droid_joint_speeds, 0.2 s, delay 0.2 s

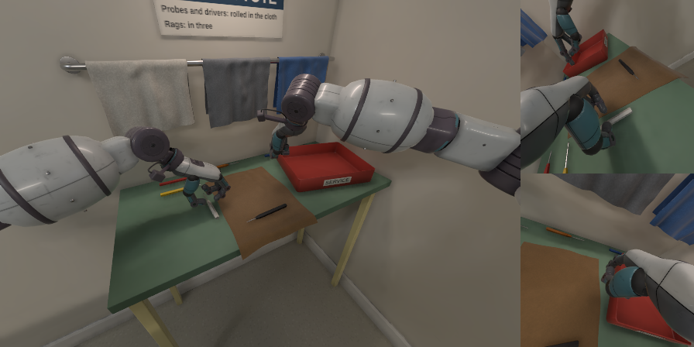R joints 124 55 -79 108 63 -85 64, 793 -261 105, -10 2 -99, 97 -21 -10, 0, tips 44 95 117, 40 136 150, 7 50 80. L joints 115 37 -78 97 93 -61 -20, 762 -10 25, 1 0 -100, -23 97 -1, 11, tips 24 -36 133, 26 -80 135, 9 -54 93. Torso joints 269. Base. Head -17 33. Camera 266 -26 438, 80 -25 -54, -29 -96 0

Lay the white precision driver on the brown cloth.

[-0.02, -0.29, -0.03, -0.48, -0.15, -0.07, 0.15, 1.00, 0.000, 0.000, 0.000, 0.000, 0.000, 0.000, 0.000, 0.000, 0.000, 0.00, 0.00, 0.00, 0.00, 0.00, 0.00, 0.00, 0.91, 0.000, 0.000, 0.000, 0.000, 0.000, 0.000, 0.000, 0.000, 0.000, 0.000, 0.000, 0.000, 0.00, 0.00, 0.00]
